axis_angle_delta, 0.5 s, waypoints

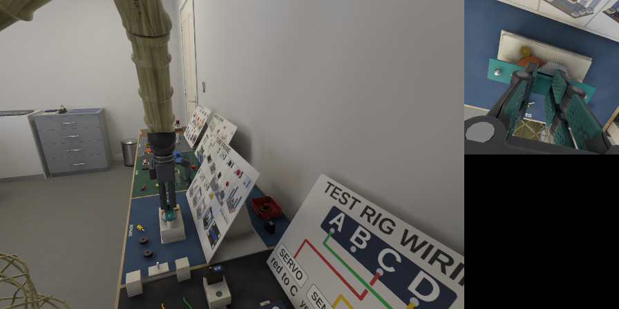R 606 -172 101, -1 -1 -100, -32 -95 1, 21. Camera 356 -850 520, 58 74 -34, 79 -61 1

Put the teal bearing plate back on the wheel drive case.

position: 0.0 0.0 -0.9; rotation: 0.12 -0.56 0.82 0.1; gripper: 1.0
